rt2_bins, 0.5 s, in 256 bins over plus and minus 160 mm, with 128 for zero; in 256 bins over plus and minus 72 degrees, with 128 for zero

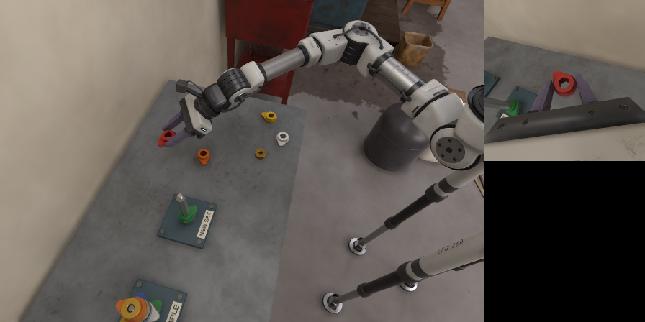R 858 319 150, 49 64 -60, 80 -60 1, 43. Base. Camera 448 601 753, 29 -46 -84, -82 -58 4

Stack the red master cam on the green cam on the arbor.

0 90 160 151 128 128 164 178 128 128 128
